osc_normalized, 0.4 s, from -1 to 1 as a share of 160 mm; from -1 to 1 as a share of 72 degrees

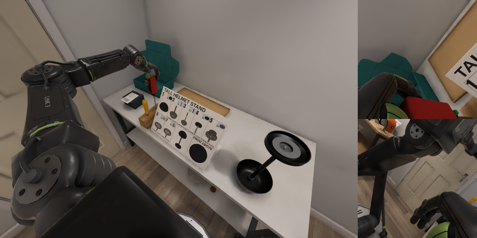R 259 -331 142, -18 33 -93, -42 83 37, 29, tips 15 25 124, 24 69 126, 7 69 125, -10 40 66, -21 39 59. L 531 584 279, 4 32 -95, -100 5 -3, 36, tips 15 -19 125, 23 -70 126, 6 -70 125, -10 -43 56, -22 -42 50. Base. Head 37 46. Camera 86 49 671, 55 41 -73, 60 -80 0

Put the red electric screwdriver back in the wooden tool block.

[0.000, 0.000, 0.000, 0.000, 0.000, 0.000, 0.39, 0.000, 0.000, 0.000, 0.000, 0.000, 0.000, 0.000, 0.000, 0.000, 0.000, 0.000, 0.000, 0.000, 0.000, 0.000, -0.029, -0.044, -0.055, 0.000, 0.000, 0.000, 0.57, 0.000, 0.000, 0.000, 0.000, 0.000, 0.000, 0.000, 0.000, 0.000, 0.000, 0.000, 0.000, 0.000, 0.000, 0.000, 0.000, 0.000, 0.000, 0.000, 0.000]
